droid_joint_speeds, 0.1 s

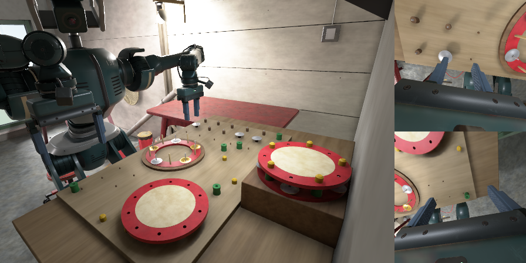R joints 121 52 -105 119 -69 90 -115, 375 -198 164, 0 0 -100, 0 -100 0, 110. L joints 123 79 -119 139 -83 87 -122, 295 282 83, 1 -1 -100, 0 -100 1, 50. Torso joints 270. Base. Camera 869 -348 376, -60 69 -40, 77 64 -5

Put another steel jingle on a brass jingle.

[0.00, 0.00, 0.00, 0.00, 0.00, 0.00, 0.00, 0.00, 0.00, 0.49, 0.06, -0.04, -0.12, 0.25, -0.45, 0.55, 0.000, 0.000, 0.000, 0.00]
